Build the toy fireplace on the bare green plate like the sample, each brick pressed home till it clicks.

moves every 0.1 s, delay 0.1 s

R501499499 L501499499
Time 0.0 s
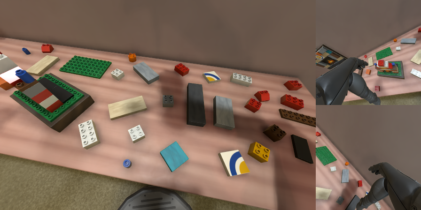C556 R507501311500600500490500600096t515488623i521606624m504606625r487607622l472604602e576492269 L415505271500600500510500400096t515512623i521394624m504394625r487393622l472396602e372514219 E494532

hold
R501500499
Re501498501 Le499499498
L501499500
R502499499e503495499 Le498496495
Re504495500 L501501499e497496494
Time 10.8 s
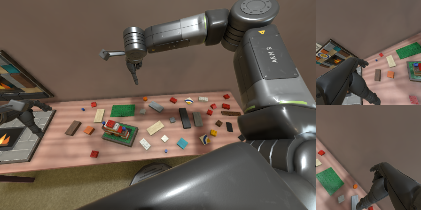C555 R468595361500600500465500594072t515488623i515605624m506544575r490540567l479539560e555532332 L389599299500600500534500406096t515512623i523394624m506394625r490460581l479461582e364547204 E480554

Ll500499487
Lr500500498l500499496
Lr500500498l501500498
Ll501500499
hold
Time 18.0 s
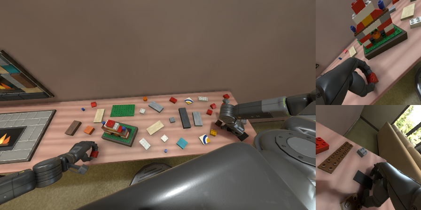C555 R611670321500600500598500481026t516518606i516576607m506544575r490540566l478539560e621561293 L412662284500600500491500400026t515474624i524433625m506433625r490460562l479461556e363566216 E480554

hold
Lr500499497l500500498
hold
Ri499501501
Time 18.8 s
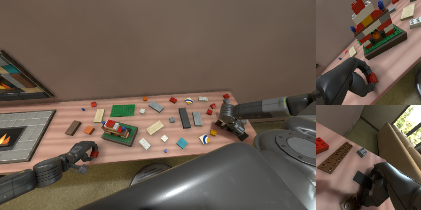C555 R611669320500600500598500481021t517522607i517571608m506544575r490540566l478539560e621561293 L412662284500600500491500400026t515475624i524433625m506434625r490459557l479460552e363566216 E480554

Rt501510496i502491495
Rm500500497r500500497l501500497
Rt501510497i501490497m500500497r500500497
Ri501490497m500500497l501500497
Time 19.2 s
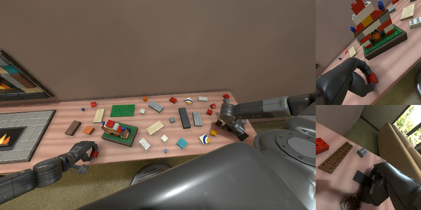C555 R610669320500600500598500481015t517526606i518569606m506544571r490540563l479539557e621561292 L412662284500600500491500400026t515475624i524433625m506434625r490457556l478459551e363566216 E480554

R500498501t501511496i502489496m500500497r500500497
R500496501i502489496m500500497l500500498
R500494500m500500497r499500497l500500498
R500492500
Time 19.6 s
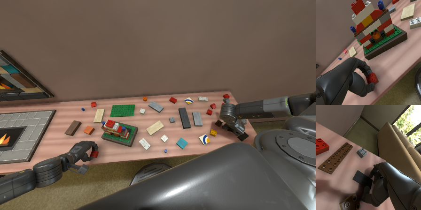C555 R611668320500600500598500481015t517526607i517568607m506544567r491540560l479539554e621561292 L412662284500600500491500400026t515475624i524433625m506434625r490457556l478459551e363566216 E480554

R499490500m500500497r500501498l500501498
R499491500
R499492500
R500495500m500501499r499501499l500501499
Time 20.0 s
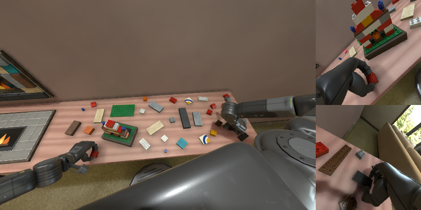C555 R611665320500600500598500481015t517526607i517568607m506544564r490541557l479540552e622559290 L412662284500600500491500400026t515475624i524433625m506434625r490457556l478459551e363566216 E480554

hold
R499499501
R499499501r500502499l500501499
hold
hold
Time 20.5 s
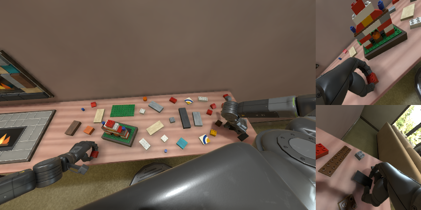C555 R611664320500600500598500481015t517526607i517568607m506545563r490543556l478542551e623559289 L412662284500600500491500400026t515475624i524433625m506434625r490457556l478459551e363566216 E480554

hold
hold
R500499499
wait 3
R497493501500499500500
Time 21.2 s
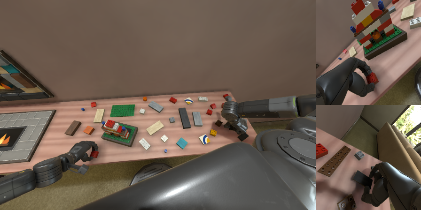C555 R611664320500600500598500481015t517526607i517568607m506545563r490543556l478542550e623559289 L412662284500600500491500400026t515475624i524433625m506434625r490457556l478459551e363566216 E480554

R493487502500498500500
R484485504500495500500
R473486507500492501500 Lt503479494l500499500
R461489510500488501500
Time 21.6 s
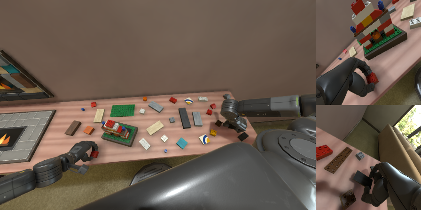C555 R606659321500600500599500486015t517526607i517568607m506545563r490543556l478542550e623558288 L412662284500600500491500400026t515475624i524433625m506434625r490457556l478459551e363566216 E480554

R453491512500485500500
R447493513500483500500
R446494514500483500500
R447495514500483500500e475508535
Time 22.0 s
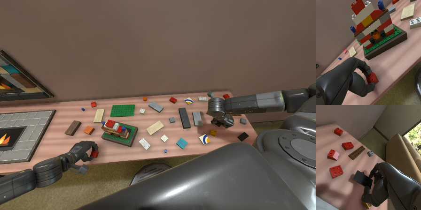C555 R586656326499600500600501508015t517526607i517568607m506545563r490543556l478542550e619561296 L412662284500600500491500400026t516475624i524433625m506434625r490457556l478458551e363566216 E480554

R446496514500483501500e472508535
R447497514500483501500
R447498512500483501500
R446498513500482501500t500511495
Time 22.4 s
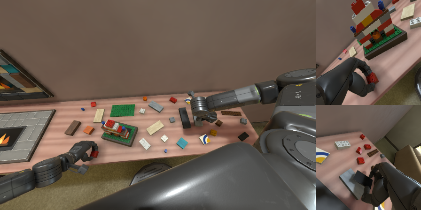C555 R564654332498600500595502533015t517526607i517568607m506545563r490543556l478542550e607565310 L412662284500600500491500400026t516475624i524433625m506434625r490457556l478458551e363566216 E480554

R447499513500483501500
R446500514500483501500
R447500513500483501500
R448499513501483501500
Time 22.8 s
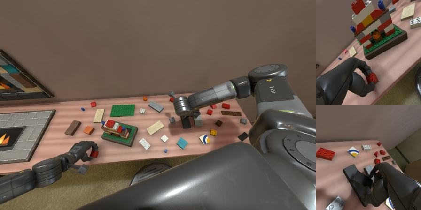C555 R541654337498600499583503555015t517526606i517569607m506545563r490543556l478542550e592569321 L412662284500600500491500400026t516475624i524433625m506434625r490457556l478458551e363566216 E480554

R447499513501483501500
R447500513500483501500e459501516
R447500513500482501500
R448501513501482501500 Lt501479494
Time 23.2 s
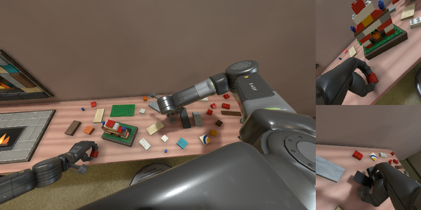C555 R519654343497600498567503574015t517526606i517569607m506545563r490543556l478542550e575571329 L412662284500600500491500400026t516475624i524433625m506434625r490457556l478458551e364566216 E480554

R448501513501483501500
R448501513501483501500
R447501513501483501500
R449502512500483501500
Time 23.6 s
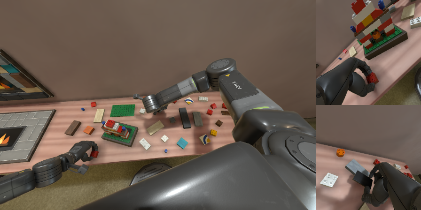C555 R496655348497600498545503589015t517526606i517569607m506545563r490543556l478542550e558572333 L412662283500600500491500400026t516475624i524433625m506434625r490457556l478458551e364566216 E480554

R448502513500483502500
R448503513501483502500t500510496i502488495
R448504513501483501500
R449506512501483501500
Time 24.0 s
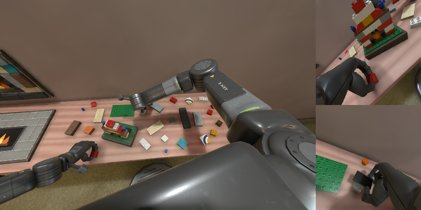C555 R474657354496600498522503597015t517526606i518568607m506545563r490543556l478542550e543572333 L412662283500600500491500400026t516475624i524433625m506434625r490457556l478458551e364566216 E480554

R451507512501484502500
R459510510501486502500
R469511508501489501500
R483512505501493501500
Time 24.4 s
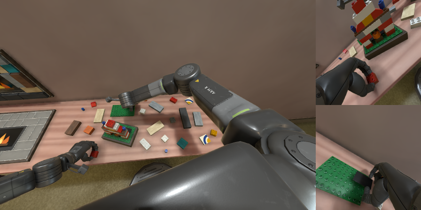C555 R454660359496600498500502600015t517526607i518568607m506545563r490543556l478542550e529575329 L412662284500600500491500400026t516475624i524433625m506434625r490457556l478458551e364566216 E480554

R492511502
R499507500500499501500
R501503500
hold
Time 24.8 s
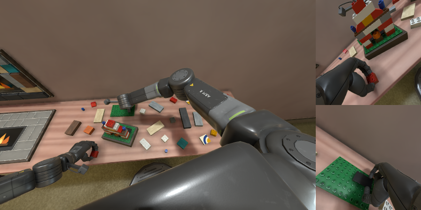C555 R450664360495600498495502600015t517526607i518568607m506545563r490543556l478542550e524578327 L412662284500600500491500400026t515475624i524433625m506434625r490457556l478458551e364566216 E480554

hold
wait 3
R503498499
hold
hold
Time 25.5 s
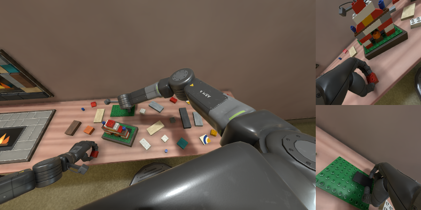C555 R451664360495600498495502600015t517526607i518568607m506545563r490543556l478542550e524578327 L412662284500600500491500400026t515475624i524433625m506434625r490457556l478458551e364566216 E480554

hold
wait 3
R501500500500502500500
R501502500500503500500
R501503499500503500500
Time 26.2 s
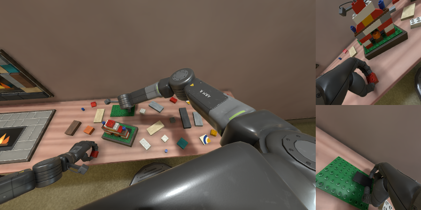C555 R451665360495600498497502600015t517526607i518568607m506545563r490543556l478542550e524578327 L412662284500600500491500400026t515475624i524433625m506434625r490457556l478458551e364566216 E480554

R501503499
R501502500
R501501500
hold
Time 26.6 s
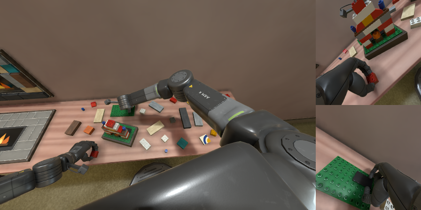C555 R451666360495600498499502600015t517526607i518568607m506545563r490543556l478542550e523580326 L412662284500600500491500400026t515475624i524433625m506434625r490457556l478458551e364566216 E480554

R501500499
hold
Lt500480495i498510497
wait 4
Rt500506498i501494498
R501499499t501500500i500499500
Rt500499500i500501500
R501498500t500498500i500502500
R502493500t499497500i499503500
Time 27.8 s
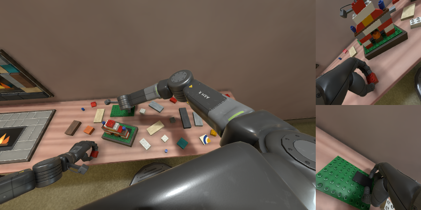C555 R451666360495600498499502600016t517525607i518568607m506545563r490543556l478542550e523580326 L412662284500600500491500400026t515475624i523433625m506434625r490457556l478458551e364566216 E480554

R501489500t501503500i500497501m500499511r500497510l501497509
Rt501505500
R499496499i500495500
R499499499501500499500t500503500i500495500
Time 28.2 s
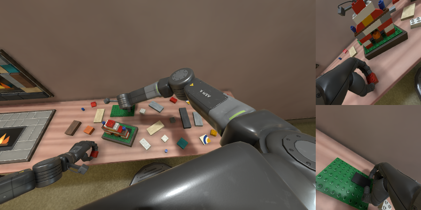C555 R451664360495600498499502600012t517527607i518566608m506543573r490540565l479539559e524578327 L412662284500600500491500400026t515475624i523433625m506434625r490457556l478458551e364566216 E480554

R497499499i501495500m500500501
R497499499501500498500t500502500i501495500
R497499499t500503500i500495500
R497500499500500498500t500503500i500495500
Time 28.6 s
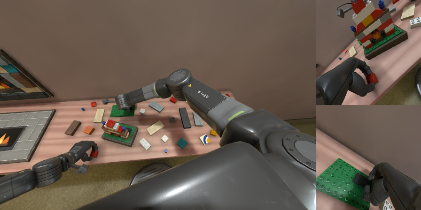C555 R449663360497600499499501600007t517530607i518560608m506543574r490540566l479539559e521578326 L412662284500600499491500400026t515475624i523433625m506434625r490457556l478458551e364566216 E480554

R497500498t500503500i500495500
R497499498501500499500t500503500i501494500
R498499499501500499500t500504499i501494499
hold
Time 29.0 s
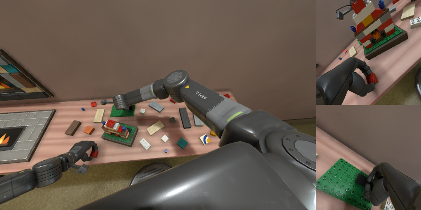C555 R448664359499600500499500600000t517534607i519554609m506543574r490540566l479539559e519579325 L412662284500600499491500400026t515475624i523433625m506434625r490457556l478458551e364566216 E480554

R499500499t500503500
R500504500t500503500i500499500
R501509500t500503500
R501513500t500504500e497513493
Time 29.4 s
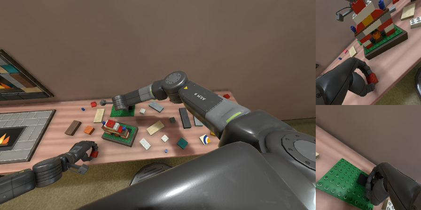C555 R447665359500600500499500600000t517538607i519551608m506543574r490540566l479539559e518579324 L412662284500600500491500400026t515475624i523433625m506434625r490457556l478458551e364566216 E480554

R501515498t500504500e498517492 Lt501479494i500510497
R502516498500500499500e499518492
Re500515493
R502508498
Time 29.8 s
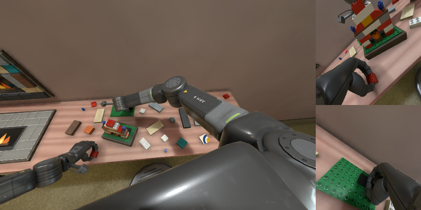C555 R446667361499600501499499600000t517540605i520551606m506544574r490540566l479539559e517583323 L412662284500600500491500400026t514475624i524434625m506434625r490457556l478458551e364566217 E480554

R502502498
R502497497t501499500i500501501
R502494495t501504498i500496499m500500499r500500499l500500499 Lt503479494
R502496494t502509495i502491495m500500497r500500497l500500497
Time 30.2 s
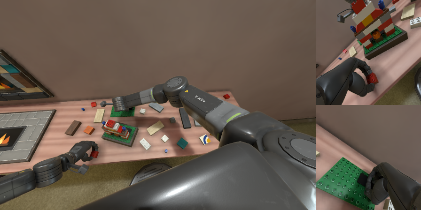C555 R447666359500600500499500600000t517540606i519552608m506544574r490540566l479539559e519584322 L412662283500600499491499400026t514475624i524434625m506434625r490457556l478458551e364566216 E480554

R502501494t502512493i502489493m500500497l501500497
R502508497m500500497r500500497l501501497
R501513499m500500497r500500497l501501497
R501513499m500500497
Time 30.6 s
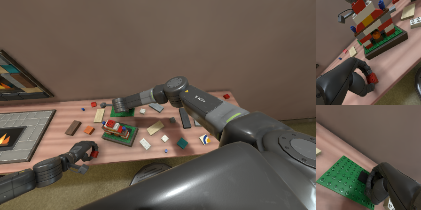C555 R447667358500600501499499600000t518541605i520550606m506544570r490540562l479539556e519584323 L412662284500600500491500400026t514475624i524434625m506434625r490457556l478458551e364566216 E480554

Rm500500497r500500497l500500498
R501508498m500500497l500500498
R501503498m500500497r500501497
R501496498i501490495m500500497l500501498
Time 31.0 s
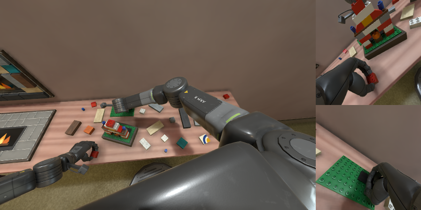C555 R447667358500600501499499600000t518541605i520551606m506544566r490540559l479540553e518585323 L412662284500600500491500400026t515475624i524434625m506434625r490457556l478458551e364566217 E480554

R502490498l500501499
R507482500t501506497i500495497m500500501r500500501l500500501
R511479500t500497499i499505499m500500506r500498503l500499504
R513483500t500490502i498512501r500500505l500499507
